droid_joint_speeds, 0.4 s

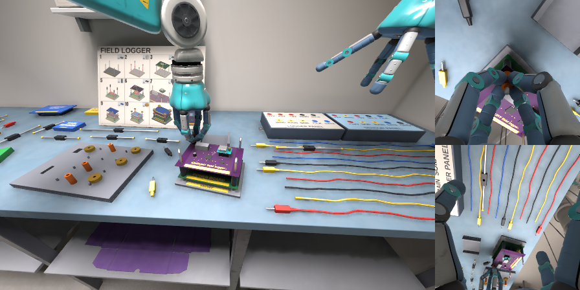R joints 80 71 -74 99 -77 82 80, 469 -302 205, -1 13 -99, -81 58 9, 116, tips 0 -65 123, 95 0 110, 0 65 123, -96 0 108. L joints 89 28 -92 82 -86 71 56, 473 59 83, 0 1 -100, 97 -25 0, 6, tips 0 10 123, 11 0 123, 0 -10 123, -9 0 123. Torso joints 505. Base. Head 0 34. Camera 165 0 267, 82 0 -57, 0 -100 0

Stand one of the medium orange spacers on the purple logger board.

[0.00, 0.00, 0.00, 0.00, 0.00, 0.00, 0.00, 0.08, 0.000, 0.000, 0.000, 0.000, 0.000, 0.000, 0.000, 0.000, 0.000, 0.000, 0.000, 0.000, 0.00, -0.01, 0.00, -0.01, 0.00, 0.00, 0.00, 0.89, 0.000, 0.023, 0.007, 0.028, -0.001, 0.009, -0.001, -0.028, 0.009, -0.028, -0.001, 0.009, 0.000, 0.000, 0.000, 0.000, 0.00, 0.00]
